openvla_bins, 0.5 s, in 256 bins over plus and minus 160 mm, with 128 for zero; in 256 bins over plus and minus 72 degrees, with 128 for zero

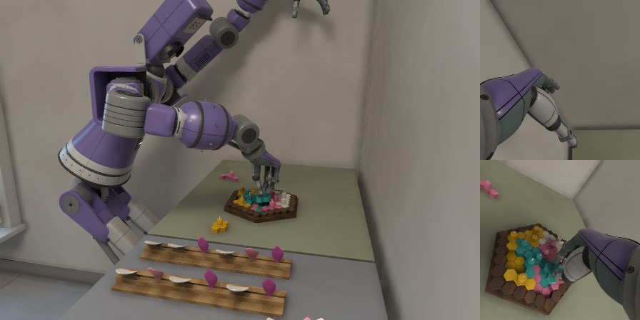R 69 89 1082, 0 96 28, 71 -20 68, 8, tips 15 36 124, 24 59 125, 6 58 125, -10 42 59. L 249 -519 1299, 20 98 4, -98 20 -9, 96, tips 15 12 123, 21 -106 124, 4 -106 125, -13 -107 122. Base. Camera 1251, 1 -96 -27

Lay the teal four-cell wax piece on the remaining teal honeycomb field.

128 138 130 128 127 126 0 128 128 128 128 128 128 128 128 128 128 128 128 128 128 128 128 128 128 255 128 128 128 128 128 128 128 128 128 128 128 128 128 128 128
